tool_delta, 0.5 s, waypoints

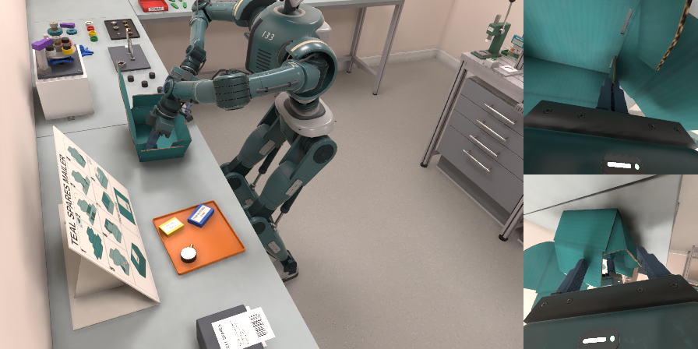R -247 830 1364, -28 55 -79, 89 46 0, 89. L -294 857 1136, -43 88 -20, 34 -4 -94, 2. Base. Camera 915, 5 64 77, 100 -8 0

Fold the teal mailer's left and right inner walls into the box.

R492493518495511488465 L502501502497501503498
